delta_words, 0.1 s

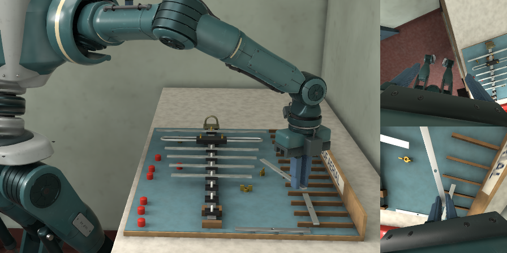R 238 492 998, 0 100 -1, 91 0 42, 11. L -226 227 1535, 0 100 0, 82 0 -57, 110. Base. Camera 564, 0 34 94, 100 0 0

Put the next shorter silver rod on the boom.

R left 33 up 4 away 12 tipaway 1 ccw 18 tipleft 1 close 11 L right 0
